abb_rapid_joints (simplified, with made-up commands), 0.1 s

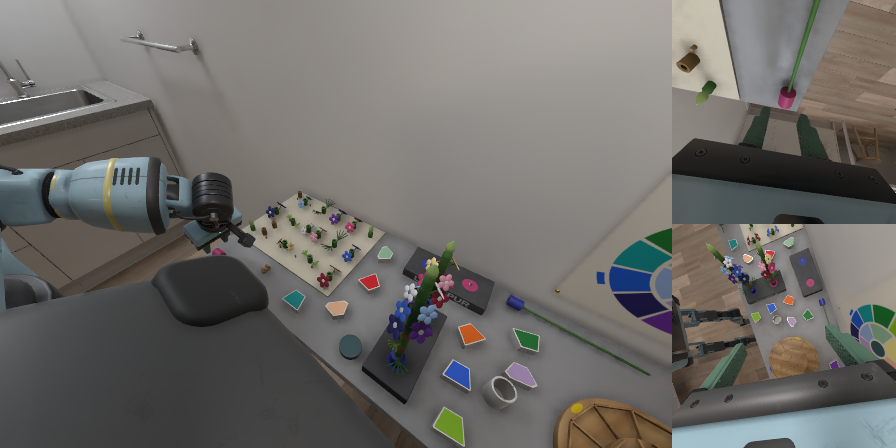R joints 146 39 -91 89 -53 86 -34, 507 -131 388, 1 42 -91, 100 -1 1, 110. L joints 117 104 -109 126 -126 88 -57, 282 586 55, -5 46 -89, -100 -10 0, 38. Torso joints 396. Base. Head 44 42. Camera 178 59 521, 53 52 -67, 70 -71 0
T_ROB_R: MoveAbsJ [146.5,38.5,-90.9,88.8,-53.2,86.3,-34.4], v10, fine, tool0;
T_ROB_R: g_MoveTo 110.0;
T_ROB_L: MoveAbsJ [116.6,104.0,-109.3,126.3,-125.9,88.3,-56.7], v10, fine, tool0;
T_ROB_L: g_MoveTo 38.4;
Set_torso [396.1];
Set_base [0.0,0.0,0.0];
Set_head [44.4,42.1];

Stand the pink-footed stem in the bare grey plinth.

T_ROB_L: MoveAbsJ [116.2,104.3,-109.5,125.9,-126.2,87.8,-56.1], v60, fine, tool0;
Set_base [0.0,0.1,0.0];
